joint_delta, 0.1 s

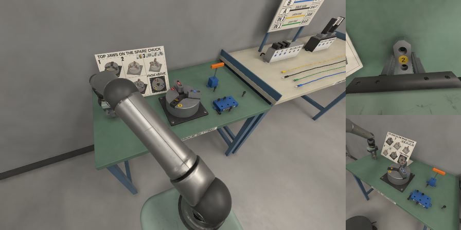R joints -27 57 -9 63 9 61 114, 659 258 835, 0 0 -100, -99 11 0, 35. Torso joints 480. Camera 5 123 1486, 60 -23 -77, -36 -93 0

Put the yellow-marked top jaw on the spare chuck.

R511463501536495501472465
